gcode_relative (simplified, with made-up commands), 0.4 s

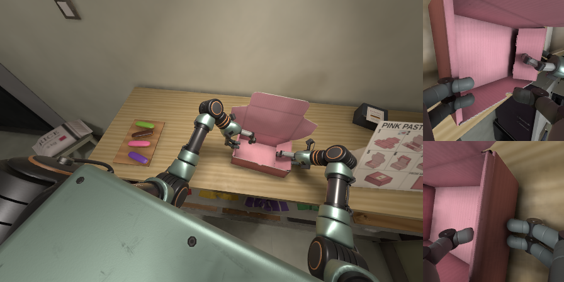R 584 -132 31, 24 55 -80, 28 -83 -49, 40, tips 0 -33 131, 12 24 130, -12 24 130. L 529 52 103, 9 -66 -74, 8 -74 67, 47, tips 0 33 129, 12 -32 131, -12 -31 131. Base. Camera 113 28 697, 52 23 -82, 41 -91 0

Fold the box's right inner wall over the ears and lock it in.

T1 G91 G1 X1.6 Y-4.3 Z-5.4 A0.0 B0.0 C0.0 S30.7
T1 M100 (thumb) 0.0 2.9 -2.2
T1 M100 (index) 0.0 -2.2 -0.6
T1 M100 (middle) 0.0 -2.1 -0.1
T2 G91 G1 X0.0 Y0.0 Z0.0 A0.0 B0.0 C0.0 S61.8
T2 M100 (middle) 0.0 -0.9 0.1
